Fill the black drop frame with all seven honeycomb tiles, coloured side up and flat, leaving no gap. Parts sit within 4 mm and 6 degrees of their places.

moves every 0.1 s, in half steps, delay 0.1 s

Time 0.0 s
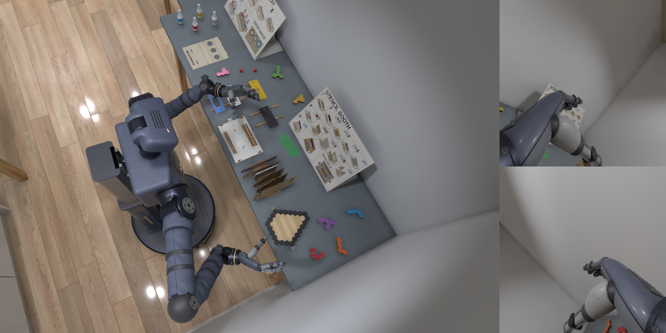C570 R551815279584483551545471416096t515488623i521606624m504606625r487607622l472604602e474774233 L524811434549493413418532452096t515512623i521394624m504394625r487393622l472396602e421873448

hold
Rm500498500
Ri498500500m500481499r500489501l500498501
Ri496500500m500456485r500458494l502476507
Ri495500500m502445462r502437467l506446496
Rm502458456r503449447l507439468
Ri498500500m502482468r502476456l505461455
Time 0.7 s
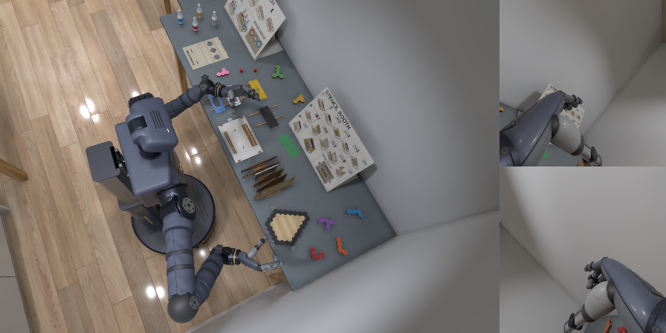C570 R551815279584483551545471416076t515488623i517605624m505553600r488551603l476563606e474774233 L524811434549493413418532452096t515512623i521394624m504394625r487393622l472396602e421873448

Rr501496479l501489465
Rm500499494l500501483
Rm500500496r500500498
R500496500r500501496l501500497 L500496500
R500484500e500484500 L500484500e500484500
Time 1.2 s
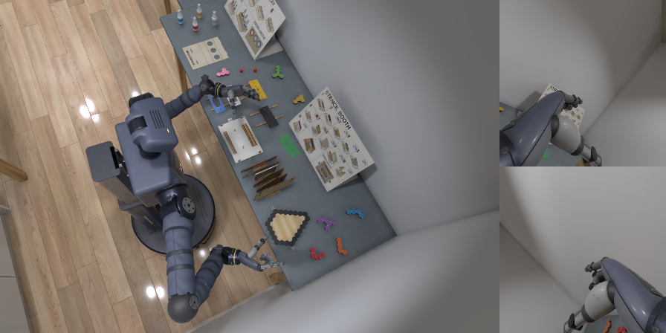C570 R551815279584483551545471416072t515488623i516605624m506544575r490540569l478539561e474774233 L524811434549493413418532452096t515512623i521394624m504394625r487393622l472396602e421873448

R500466500r500500498e500468500 L500468500e499466498
R500452500r500500499e500454500 L500454500e500454500
R498446501e494448502 L500446500e504452505
R498448501e496450501 L500446500e502454506
R500454500e498454501 L498454501e500456503
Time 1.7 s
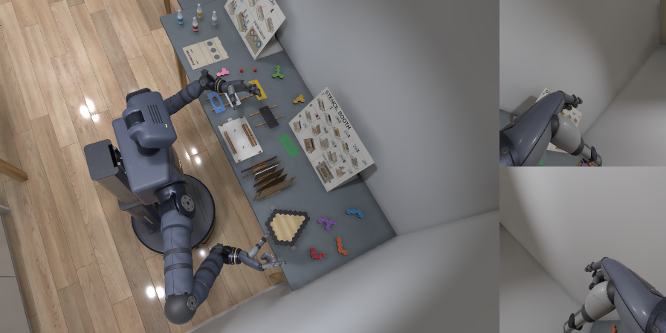C570 R551803279584483551545471416072t515488623i516605624m506544575r490540566l479539560e473765233 L524800434549493413418532452096t515512623i521394624m504394625r487393622l472396602e421865449

R500458500e500456500 L498458501e500458500
R500458500e500458500 L500458500e500460500
R500460500e500460500 L500460500e500460500
R500462500e500462500 L500462500e499460498
R500470500e506468498 L500470500e495462494
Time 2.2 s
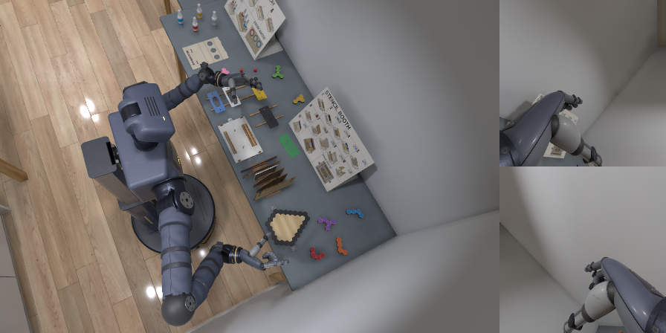C570 R551792279584483551545471416072t515488623i516605624m506544575r490540566l479539560e472753234 L524788434549493413418532452096t515512623i521394624m504394625r487393622l472396602e422853449

R500482500e510480499 L500482500e494472490
Le495490494
hold
R500500500 L500500500
hold
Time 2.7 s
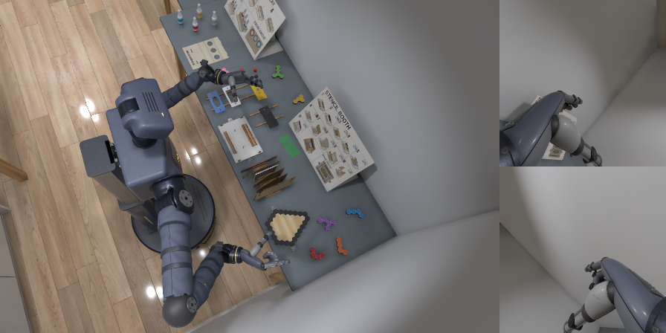C570 R551789279584483551545471416072t515488623i516605624m506544575r490540566l479539560e474749233 L524785434549493413418532452096t515512623i521394624m504394625r487393622l472396602e420848448

hold
R500500503
R504502510501496502500
R508506522501490502500
R513510536503482503500
R518514551504476505500
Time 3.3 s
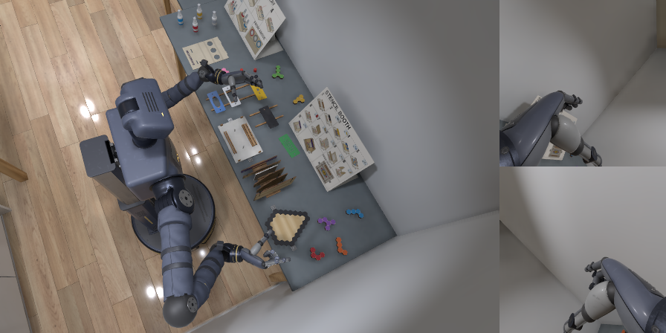C570 R552790282583483553548471417072t515488623i516605624m506544575r490540566l479539560e475750233 L524785434549493413418532452096t515512623i521394624m504394625r487393622l472396602e421848448

R519516565504472505500
R520520578502466506500
R519522592502460506500
R515522606501454507500
R507522618498450507500
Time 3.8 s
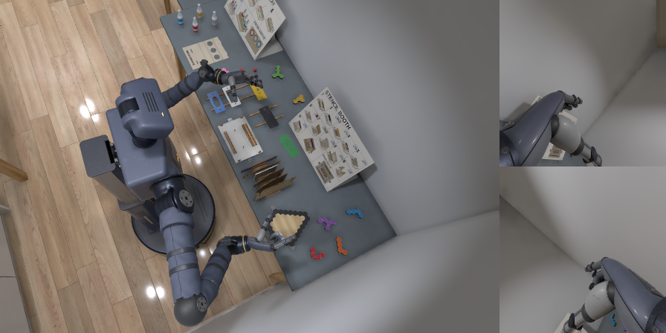C570 R556795301565484574571477433072t515488623i516606624m506544575r490540566l479539560e482758233 L524785434549493413418532452096t515512623i521394624m504394625r487393622l472396602e421848448

R500522625497448505500
R492522631494444505500
R483520636491442505500
R476520634487444503500
R469522632483446499500
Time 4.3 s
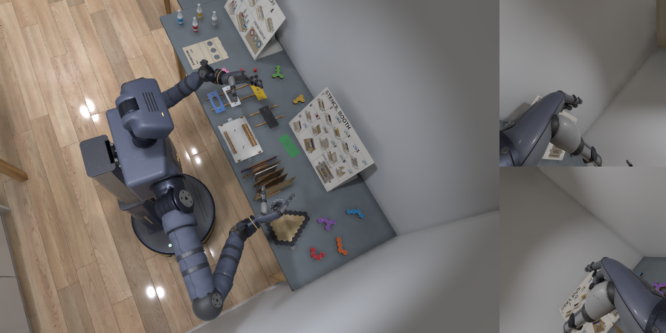C570 R554801336523490597595479475072t515488623i516606624m506544575r490540566l479539560e494772236 L524785434549493413418532452096t515512623i521394624m504394625r487393622l472396602e421848448

R465524631479446497500
R463524625475450495500
R465524615472454492500
R470526608470460489500e553560555
R477526599467466489500e550560560
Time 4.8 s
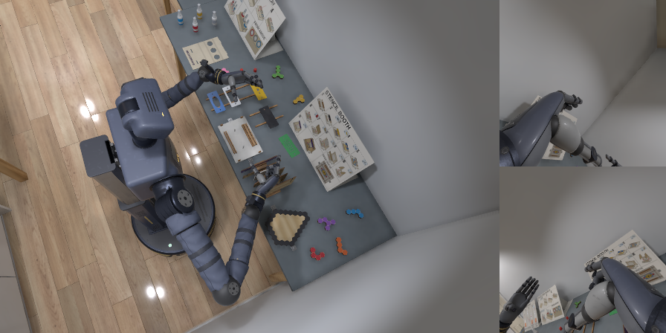C570 R543808370476508597594477525072t515488623i516606624m506544575r490540566l479539560e508789246 L524785434549493413418532452096t515512623i521394624m504394625r487393622l472396602e421848448

R485524592465474488500e548558564
R495520583464480486500e545554570
R507516576466488485500e540550574
R512512569467492486500e536546578
R522508563468500488500e532542580
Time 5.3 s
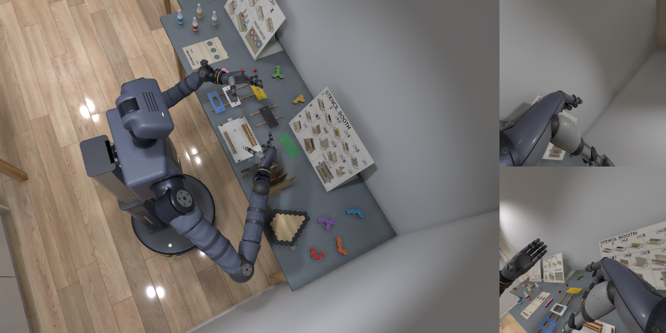C570 R539815394458540581582479553072t515488623i516606624m506544575r490540566l479539560e521804264 L524785434549493413418532452096t515512623i521394624m504394625r487393622l472396602e421848448

R527502556470506489500e528538579
R531498548471510491500e524532580
R533494541474514494500e520528578
R531490536476516494500e516524576
R531488529479516497500e512520575
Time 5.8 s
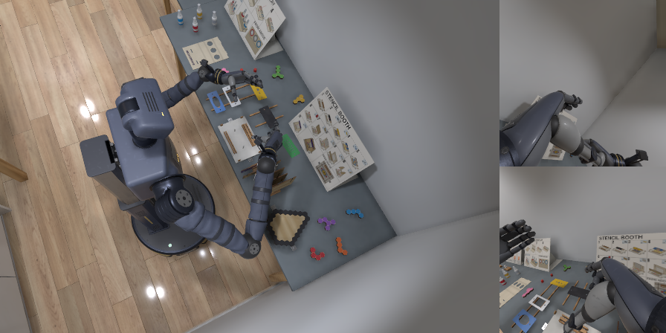C570 R546816408466564569583486554072t515488623i516606624m506544575r490540566l479539560e528814285 L524785434549493413418532452096t515512623i521394624m504394625r487393622l472396602e421848448

R528486523480518499500e509514569
R524488519483518502500e507512563
R520486514486518502500e504510557
R518488508487516503500e502506551
R514488507489514502500e501504544
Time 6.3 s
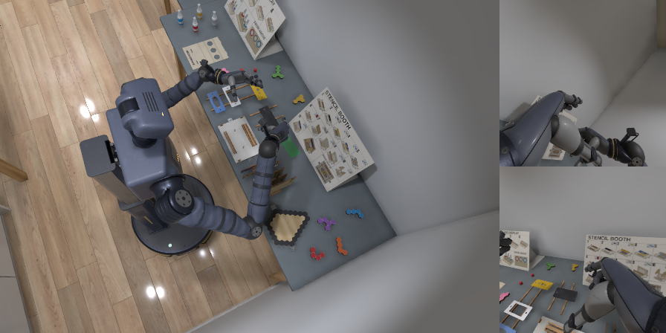C570 R554813413476575562591494542072t515488623i516606624m506544575r490540566l479539560e530818303 L524785434549493413418532452096t515512623i521394624m504394625r487393622l472396602e421848448

R510492505490512504500e500504537
R505492503493510504500e499502530
R504494502494508502500e500502521
hold
hold
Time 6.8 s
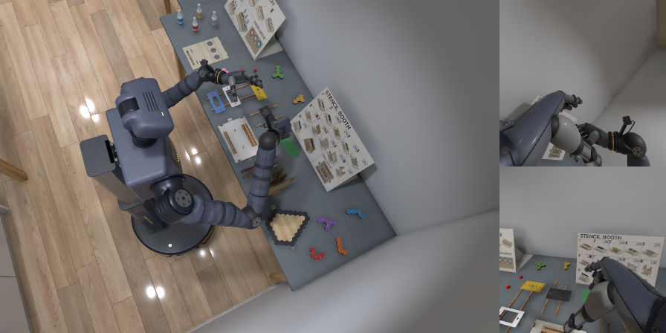C570 R557811415480579558595500532072t515488623i516606624m506544575r490540566l479539560e530818312 L524785434549493413418532452096t515512623i521394624m504394625r487393622l472396602e421848448

hold
R500500500
B505500506
B518500519
R503502503 L503502503 B534501535
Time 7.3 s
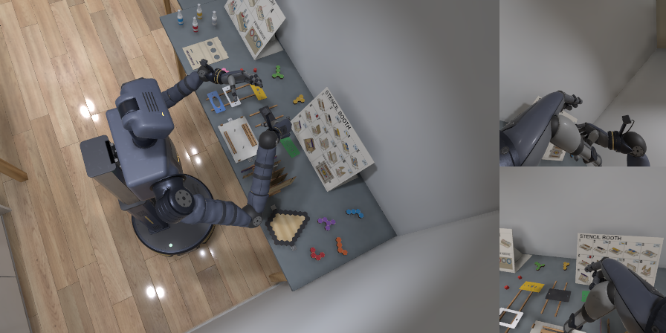C570 R557811416480579558594500533072t515488623i516606624m506544575r490540566l479539560e531818313 L524785435550493413419532451096t515512623i521394624m504394625r487393622l472396602e421848448

R509506511 B543502545
B542502545
R501502504 B532501533
B516500515
R488490486 B504500495
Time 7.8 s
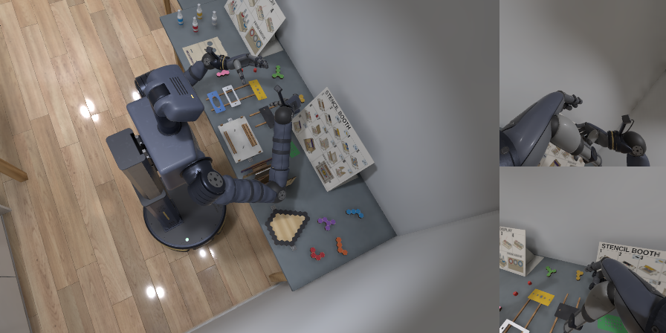C570 R567812445472580554589501546072t515488623i516606624m506544575r490540566l479539560e553818337 L531786459561493421426531440096t515512623i521394624m504394625r487393622l472396602e425848455

R488490484 B499500477
B499500468
R507504499 L508502501 B500500473
B500500487
R500502506
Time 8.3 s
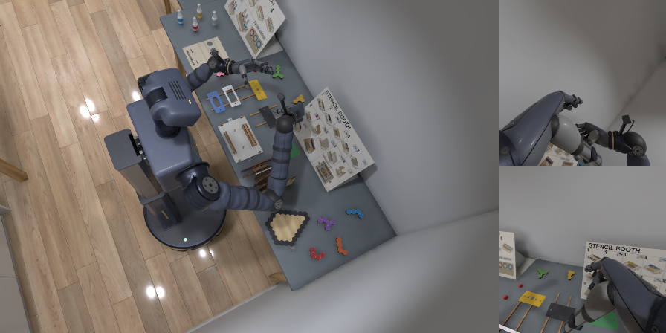C570 R571811433477579556592500539072t515488623i516606624m506544575r490540566l479539560e552818329 L537785450555493417422532446096t515512623i521394624m504394625r487393622l472396602e432848457

hold
hold
hold
hold
hold
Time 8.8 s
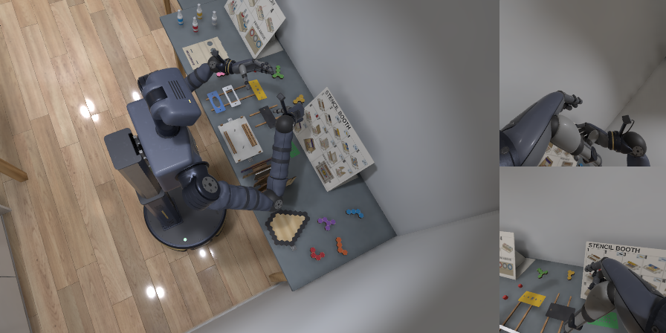C570 R571811433477579556592500539072t515488623i516606624m506544575r490540566l479539560e552818329 L536785450555493417422532446096t515512623i521394624m504394625r487393622l472396602e432848457

hold
hold
hold
R510508481500510500500
R518516460500520500500t500508502i500492502m500500499r500500499l500500499
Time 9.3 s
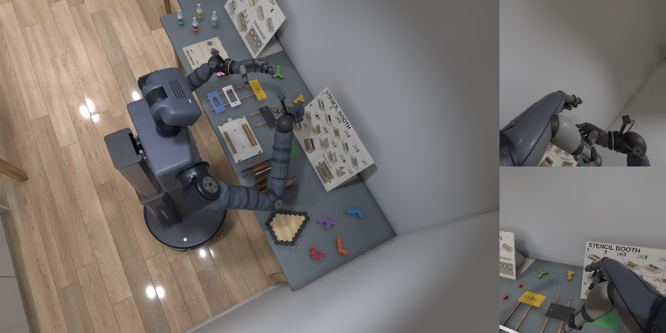C570 R571811433477579556592500538072t515488623i516606624m506544575r490540566l479539560e552818329 L536785450555493417422532446096t515512623i521394624m504394625r487393622l472396602e432848457

R527524437500528500500t500503501i500497501
R536530419500532500500t500512503i500489503
R541536409500534500500t500499500i500502500
R541538407500534500500m500500501
R542538408500534500500r500500501e476512426
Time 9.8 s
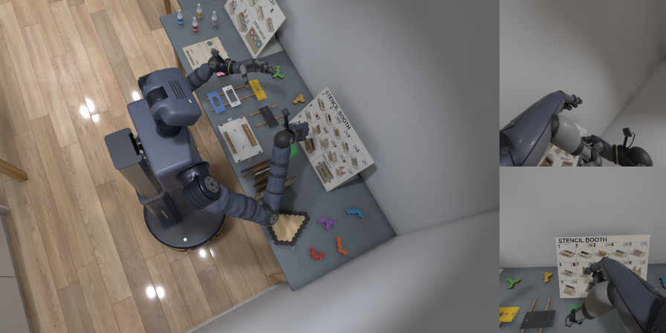C570 R580819414493579561599500511061t515495625i516598626m506544574r490540566l479539559e547824316 L536785450555493417422532446096t515512623i521394624m504394625r487393622l472396602e432848457

R542538408500534500500
R542536408499534498500
R542536408497532500500
R542538408498534501500
R542538408500534500500e468498445
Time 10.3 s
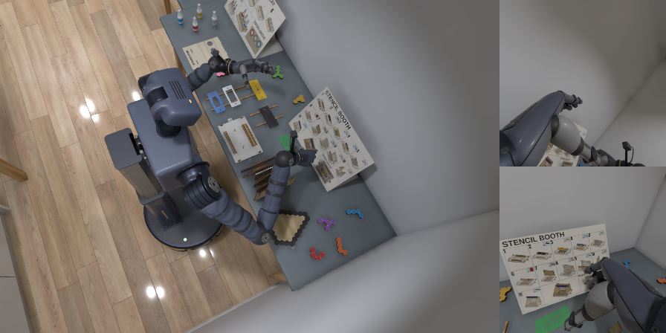C570 R592829389512579560598500481066t515491624i516600626m506544575r490540566l479539559e540826297 L536785450555493417422532446096t515512623i521394624m504394625r487393622l472396602e432848457

R541538409500534500500e471496448
R542536408500534500500e472496455
R542538408500534500500e473498463
R542538411499534498500e475498468
R542538411497534500500e478498474
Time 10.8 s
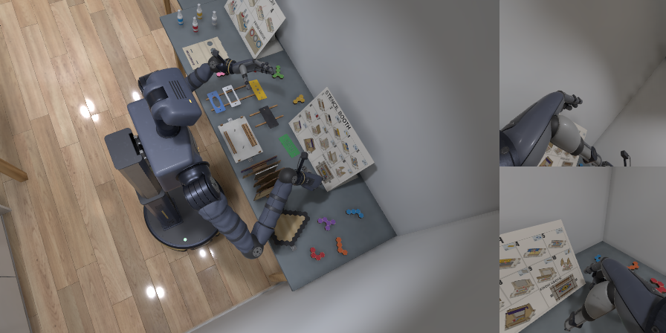C570 R605839364530579554587500451066t515491624i516600626m506544575r490540566l479539559e532826284 L536785450555493417422532446096t515512623i521394624m504394625r487393622l472396602e432848457

R543536410498534501500e479498479
R542538408500534500500e483500483
R541538409499536498500e487502488
R542536411499536498500
R543536410500534500500
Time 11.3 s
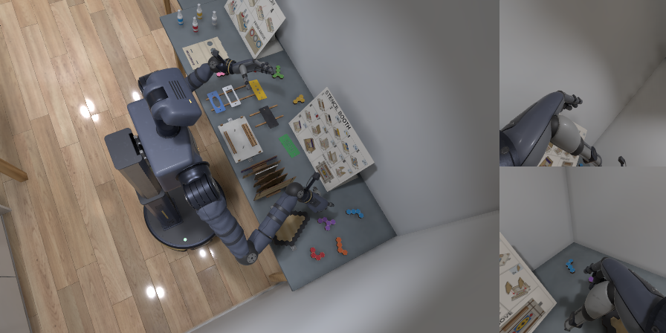C570 R617849339545579541567500426066t515491624i516600626m506544575r490540566l479539559e526826278 L536785450555493417422532446096t515512623i521394624m504394625r487393622l472396602e432848457

R542538411500534500500
R542538411500534500500e502502506
R543536412500534500500e508502509
R545536411498534501500e513504515
R543538412498534501500e517506522
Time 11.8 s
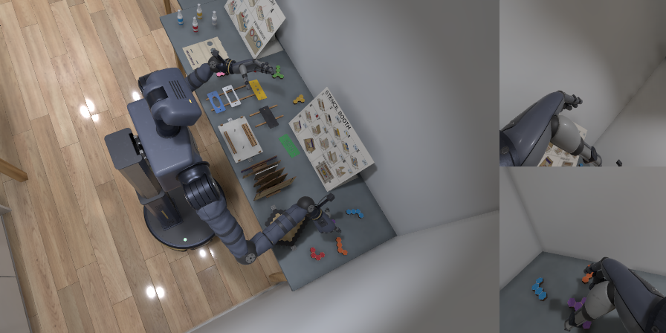C570 R629859315555579526542501409066t515491624i516600626m506544575r490540566l479539559e526827278 L536785450555493417422532446096t515512623i521394624m504394625r487393622l472396602e432848457

R542540414499536498500e521504527
R538548422499534498500
R532556436500532500500
R520554459500526500500
R510546484499518498500
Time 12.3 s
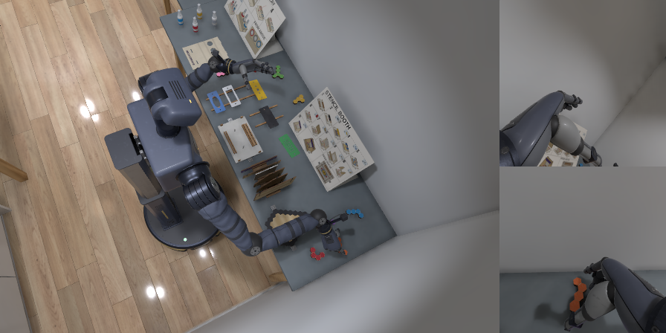C570 R639872294560580508513501401066t515491624i516600625m506544575r490540566l479539559e531828286 L536785450555493417422532446096t515512623i521394624m504394625r487393622l472396602e432848457

R503528497499510498500
hold
hold
hold
hold
hold
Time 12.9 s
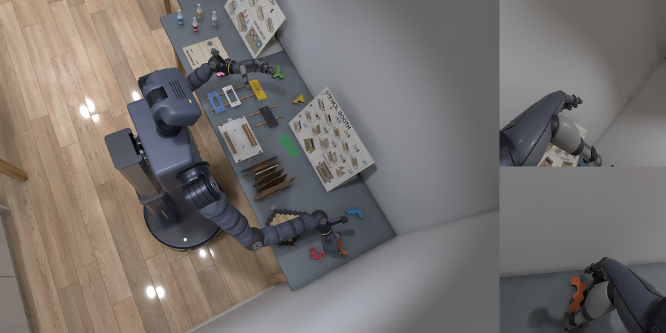C570 R640877292561579504506500400066t515491624i516600625m506544575r490540566l479539559e533830292 L536785450555493417422532446096t515512623i521394624m504394625r487393622l472396602e432848457

R501502502
R501504502498502501500
R501506502
R501510502
R501510502
R500510500
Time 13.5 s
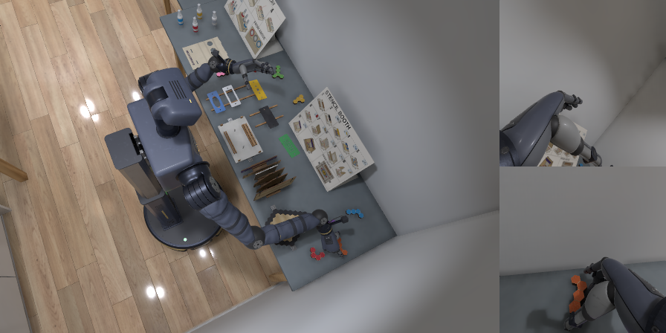C570 R641879293560580503506499400066t515491624i516600625m506544575r490540566l479539559e534830293 L536785450555493417422532446096t515512623i521394624m504394625r487393622l472396602e432848457

R499510498
R500512500
R500510500
R500508500
R499506498
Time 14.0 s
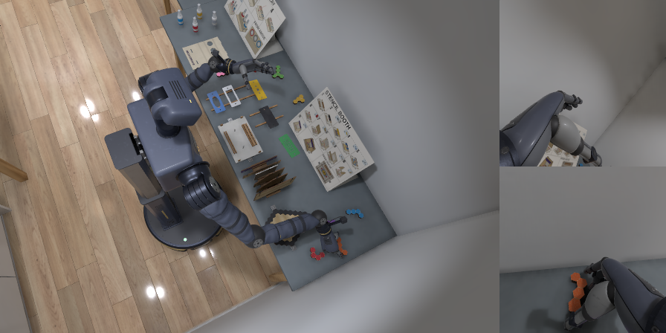C570 R641881293561580503506499400066t515491624i516600625m506544575r490540566l479539559e534830294 L536785450555493417422532446096t515512623i521394624m504394625r487393622l472396602e432848457

R498506501
R500506500
R500506500
R500506500
R498506501
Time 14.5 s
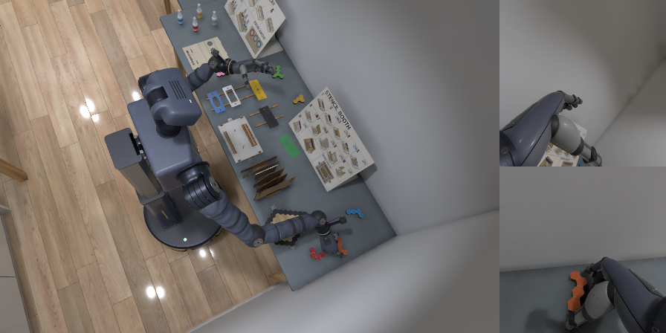C570 R641883293561580503506499400066t515491624i516600625m506544575r490540566l479539559e534831295 L536785450555493417422532446096t515512623i521394624m504394625r487393622l472396602e432848457

R500504500
R500506500
R500506500
R498506501
R500508500t499500500
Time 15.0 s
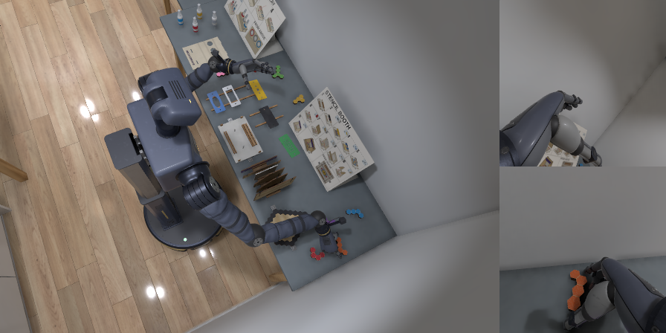C570 R641884293561579503506500400066t516491624i516600625m506544575r490540566l479539559e534831296 L536785450555493417422532446096t515512623i521394624m504394625r487393622l472396602e432848457

R500510500t498500500i499502499
R500500500500500500500
Rt497501500i499503499
hold
Ri499504498
R500502500
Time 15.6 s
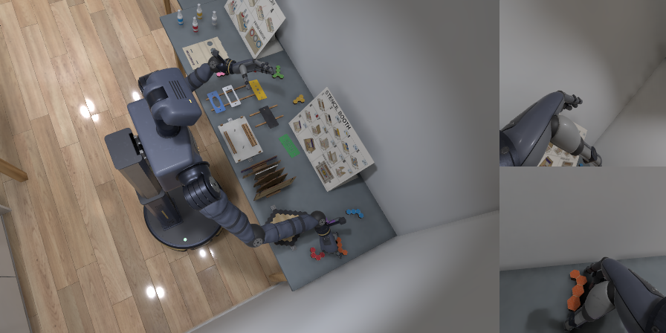C570 R641884293561579504506500400067t515491624i515602625m506544575r490540566l479539559e534831295 L536785450555493417422532446096t515512623i521394624m504394625r487393622l472396602e432848457

Ri500501500
Rt499507500i500496500
R501496502
R503492500500500503500i500494500
Rt500506500i500494500
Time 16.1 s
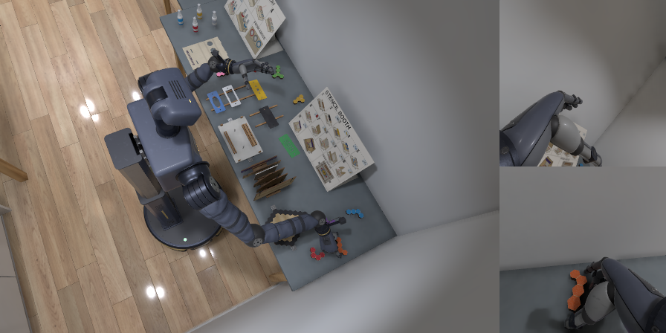C570 R641884293561579504506500400061t515495624i515598625m506544575r490540566l479539559e534831295 L536785450555493417422532446096t515512623i521394624m504394625r487393622l472396602e432848457

Rt500507500i500494500
Rt500507500i500494500
Rt500507500i500494500
Rt500507500i500494500
R501500502t500502500i500499500
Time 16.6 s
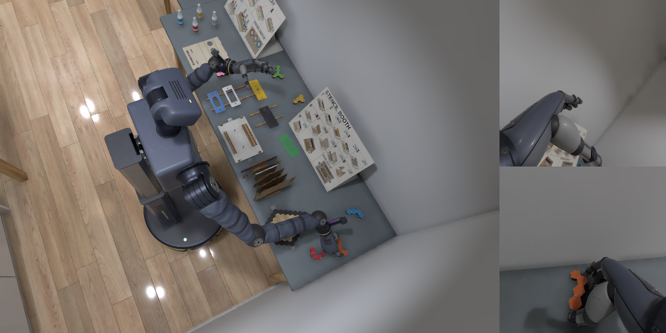C570 R641883293560580503506500400047t515505624i515589625m506544575r490540566l479539559e534831296 L536785450555493417422532446096t515512623i521394624m504394625r487393622l472396602e432848457

Rt500505501i500495501m500500499r500500499
Rt501510500i501490500m500500497r500500497l500500498
Rt501513500i501486500
Ri501487500m500500497r500500497l501500497
Rt500513500m500500497r500500497
Rm500500497r500500497l501501498
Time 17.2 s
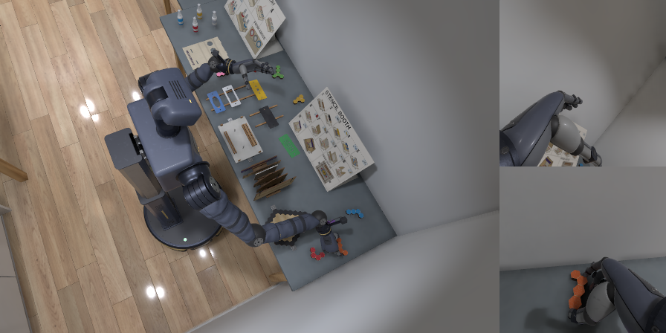C570 R641883293560580503506500400045t515506624i515587625m506544571r490540563l479539557e534831296 L536785450555493417422532446096t515512623i521394624m504394625r487393622l472396602e432848457

R500498500m500500497r500500497l500501498
R499492498
R497476500500498500500m500500497r500500497l500500498
R490460501500496500500
R467448505500494500500m500500497r500501498l500501498
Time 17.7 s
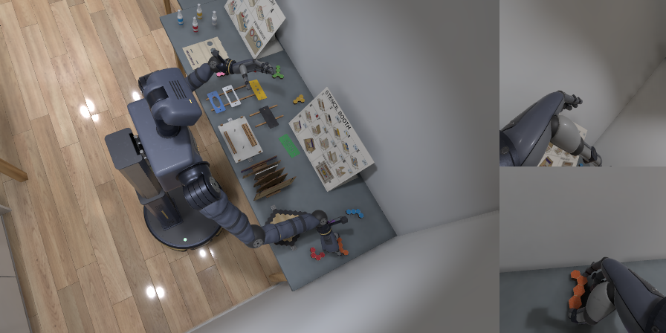C570 R641880293560580504507500400045t515506624i515588625m506544567r490540559l479540553e534830294 L536785450555493417422532446096t515512623i521394624m504394625r487393622l472396602e432848457

R440444510500492500500
R415456512500488500500m501501497r500501499l500501498e436498426
R402472516500486500500e428494422
R398486517500484500500r499501499e424490428
R398494517500484500500e424486436
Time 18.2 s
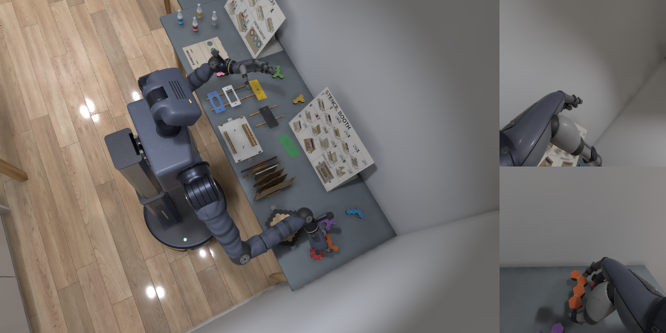C570 R621869296559580510516500401045t515506624i515588625m507545563r490541557l478541551e520830278 L536785450555493417422532446096t515512623i521394624m504394625r487393622l472396602e432848457

R395498517500484500500e425480441
R394500518500484500500r500502499e426476445
R395502517500482500500e427474449
R395502517500482500500e428470454
R395502517501484502500e429468461
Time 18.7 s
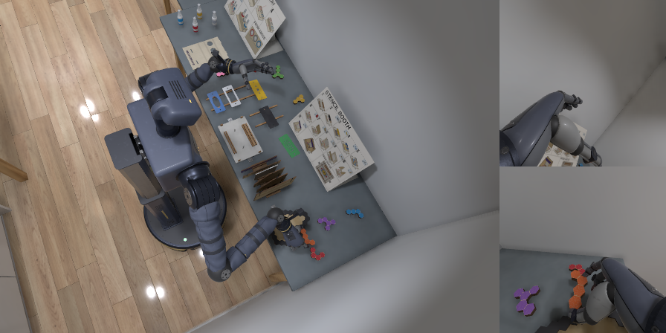C570 R593868301557580519532500405045t515506624i515588625m507545563r490543556l478541551e501825263 L536785450555493417422532446096t515512623i521394624m504394625r487393622l472396602e432848457

R398506517500486500500e433470468
R408520516500488500500e436478478
R422532514500490500500e445486489
R453538509500492500500
R479538503
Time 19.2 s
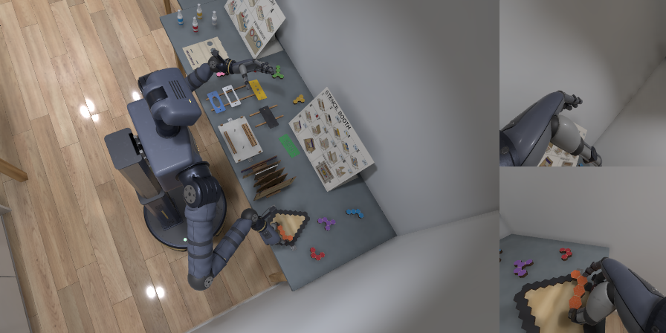C570 R569873305555580525542500409045t515506624i515588625m507545563r490543556l478541551e484818255 L536785450555493417422532446096t515512623i521394624m504394625r487393622l472396602e432848457

R494522500
hold
R500500500
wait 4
R497508503
R493514504503502500500
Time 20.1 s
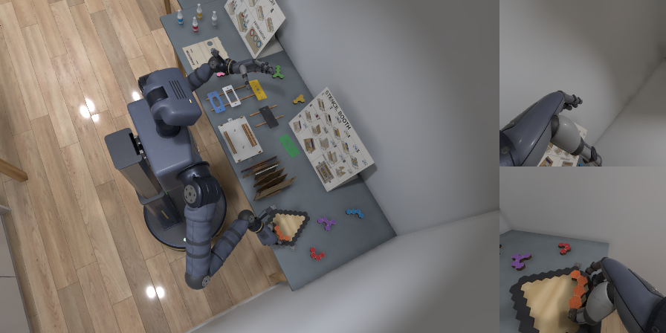C570 R568877305554580526543500410045t515506624i515588625m507545563r490543556l478541551e481819256 L536785450555493417422532446096t515512623i521394624m504394625r487393622l472396602e432848457

R493516504
R496512501500502500500
R500510500
R502506499
R500504500
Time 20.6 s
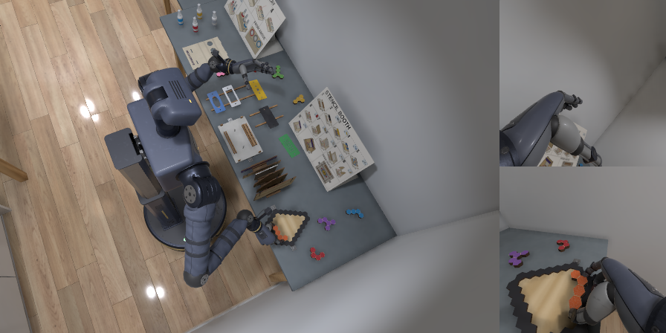C570 R566880306555580526542501409045t515506624i515588625m507545563r490543556l478541551e479821258 L536785450555493417422532446096t515512623i521394624m504394625r487393622l472396602e432848457

hold
hold
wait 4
Lm500501500
Li498500500m500515500r500508501l500501501
Li496500500m500547485r500538496l502520507
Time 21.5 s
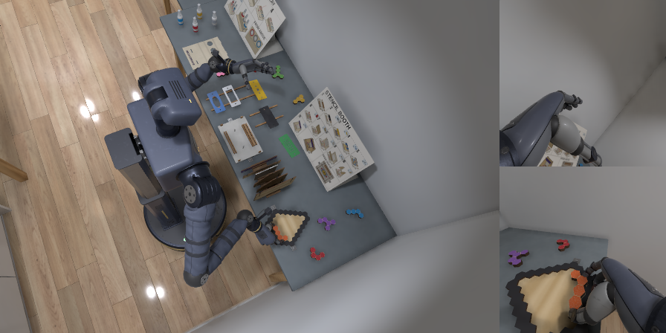C570 R566881306555580526542501409045t515507624i515588625m507545563r490543556l478541551e479822258 L536785450555493417422532446096t515512623i521394624m504395625r487393622l472396602e432848457

Li495500500m501555465r502563471l505552498
Lm502542453r502554450l507563471
Li498500500m502518464r502527451l505542452
Lr501505473l502513461
Ll500500482
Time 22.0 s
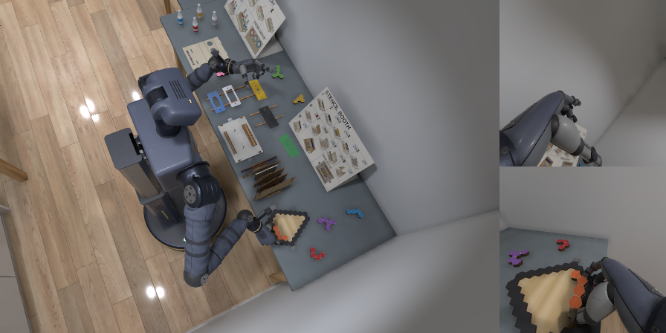C570 R566881306555580526542501409045t515507624i515588625m507545563r490543556l478541551e479822258 L536785450555493417422532446072t515512623i516396624m506456577r489460572l479463570e432848457

Lr501500498
Rt501506500i500494500 Lt500492501i500508501m500500499r500500498l501500498
Rt500501500i500500501 Lt500488501i500511501
Rt500498500i500502500 Lt500488501i500512501
Rt500497500i500503500 Lt500487500i500513500
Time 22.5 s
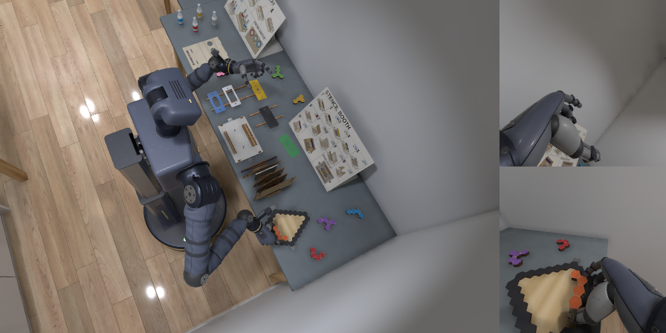C570 R566881306555580526542501409046t515506624i515589626m507545563r490543556l478541551e479822258 L536785450555493417422532446058t515503624i516404625m506456574r490460566l479461560e432848457

Rt500496500i500503500 Lt500487500i500514500
Rt500493500i500507500m500499503r500499502l500499501 Lt500487500i500512500
R500498500i500508500m500499507r500500504l500498505 Lt500494500i500505500
Rt500495500i500505499m499498507r500499504 Lt501484499i501515499m500500498r500499498l500499498
Ri500500499m499499507r500498506 Lt500501500i500501500m500500501r500499500l500499500
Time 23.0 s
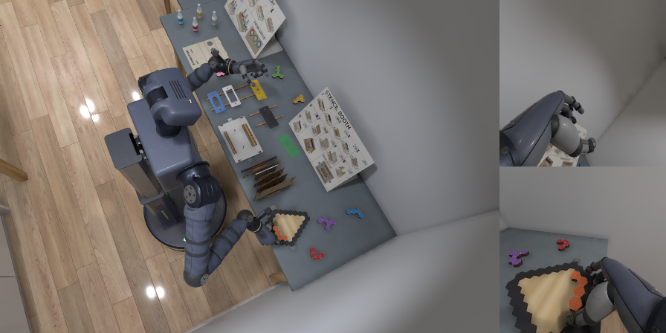C570 R566881306555580526542501409058t515498624i515598626m507544567r490542559l478540554e479822258 L536785450555493417422532446034t515487624i516420625m506456574r490460566l479461560e432848457

Ri500498500m499500505r500498505 Lt500489498i500513498m500500499r500500499l500500499
Rr500499504l501500502 Lt499504500i499494500m500500501r500500501l500501501
R500496500
R502486499m500500501r500500502e506490492 L502508509503496503500l500500501
R502474499l500500502e509484487 L507520520508488509500
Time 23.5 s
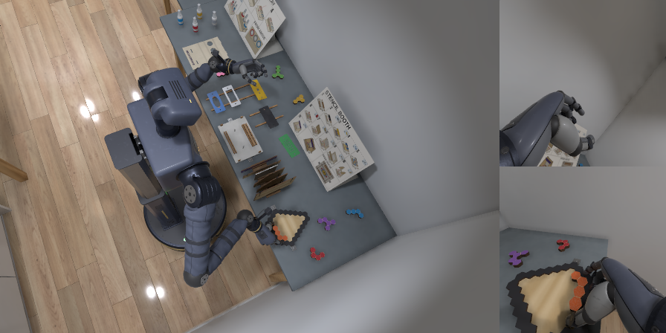C570 R566880306555580526542501409059t515496624i515597626m506544574r490541565l479539557e479821258 L536785450555493417422532446028t515483624i515423625m506456574r490460566l479461559e432848457

R509458492497498503500e516474478 L513538536515480514500
R521444479494494505500l500500502e526456469 L519554552517476517500
R534436466492492507500e537438463 L524566564516474521500
R544436456492490509500 L526572567517472522500
R547440454491488511500 L528574569515472524500
